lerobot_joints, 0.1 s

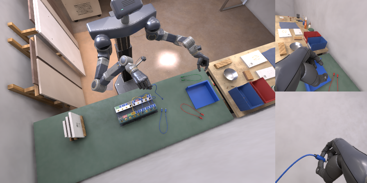R joints 27 82 -51 111 14 -76 54, 577 -73 1425, 81 16 -56, 56 3 83, 0, tips 17 36 105, 19 56 107, 7 45 62, -10 43 56, -22 42 51. L joints 67 70 -49 107 33 -89 98, 555 414 1287, 73 -22 -65, -30 -95 -1, 14, tips 15 -26 124, 15 -67 126, 6 -43 74, -10 -40 66, -21 -39 59. Torso joints 693. Base. Camera 790 -261 2131, -31 16 -94, 42 91 1
{"right_j1.pos": 27.2, "right_j2.pos": 82.0, "right_j3.pos": -51.0, "right_j4.pos": 111.1, "right_j5.pos": 14.2, "right_j6.pos": -76.4, "right_j7.pos": 54.0, "right_grip.pos": 0, "right_thumb_x.pos": 17.5, "right_thumb_y.pos": 35.6, "right_thumb_z.pos": 105.3, "right_index_x.pos": 18.9, "right_index_y.pos": 56.3, "right_index_z.pos": 107.1, "right_middle_x.pos": 6.7, "right_middle_y.pos": 44.8, "right_middle_z.pos": 62.3, "right_ring_x.pos": -10.0, "right_ring_y.pos": 43.0, "right_ring_z.pos": 55.6, "right_little_x.pos": -22.0, "right_little_y.pos": 41.9, "right_little_z.pos": 50.6, "left_j1.pos": 66.9, "left_j2.pos": 69.6, "left_j3.pos": -48.6, "left_j4.pos": 106.8, "left_j5.pos": 33.1, "left_j6.pos": -89.3, "left_j7.pos": 98.4, "left_grip.pos": 15, "left_thumb_x.pos": 15.4, "left_thumb_y.pos": -26.3, "left_thumb_z.pos": 124.3, "left_index_x.pos": 15.3, "left_index_y.pos": -67.5, "left_index_z.pos": 125.7, "left_middle_x.pos": 6.5, "left_middle_y.pos": -43.3, "left_middle_z.pos": 74.1, "left_ring_x.pos": -9.9, "left_ring_y.pos": -40.2, "left_ring_z.pos": 65.9, "left_little_x.pos": -21.2, "left_little_y.pos": -39.4, "left_little_z.pos": 59.3, "t1.pos": 693.4, "forward.pos": 0.0, "left.pos": 0.0, "turn_left.pos": 0.0}

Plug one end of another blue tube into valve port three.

{"right_j1.pos": 25.0, "right_j2.pos": 82.8, "right_j3.pos": -52.0, "right_j4.pos": 109.6, "right_j5.pos": 13.1, "right_j6.pos": -76.9, "right_j7.pos": 54.6, "right_grip.pos": 0, "right_thumb_x.pos": 20.4, "right_thumb_y.pos": 53.9, "right_thumb_z.pos": 94.7, "right_index_x.pos": 22.8, "right_index_y.pos": 37.4, "right_index_z.pos": 93.2, "right_middle_x.pos": 6.6, "right_middle_y.pos": 44.8, "right_middle_z.pos": 62.2, "right_ring_x.pos": -10.3, "right_ring_y.pos": 42.5, "right_ring_z.pos": 55.7, "right_little_x.pos": -21.6, "right_little_y.pos": 41.9, "right_little_z.pos": 50.5, "left_j1.pos": 67.8, "left_j2.pos": 68.8, "left_j3.pos": -48.5, "left_j4.pos": 105.2, "left_j5.pos": 33.5, "left_j6.pos": -87.6, "left_j7.pos": 97.0, "left_grip.pos": 15, "left_thumb_x.pos": 15.5, "left_thumb_y.pos": -26.4, "left_thumb_z.pos": 124.3, "left_index_x.pos": 14.5, "left_index_y.pos": -68.1, "left_index_z.pos": 124.8, "left_middle_x.pos": 6.4, "left_middle_y.pos": -43.4, "left_middle_z.pos": 73.7, "left_ring_x.pos": -10.0, "left_ring_y.pos": -40.9, "left_ring_z.pos": 65.9, "left_little_x.pos": -20.9, "left_little_y.pos": -39.5, "left_little_z.pos": 59.3, "t1.pos": 693.3, "forward.pos": -14.6, "left.pos": -31.5, "turn_left.pos": -3.5}
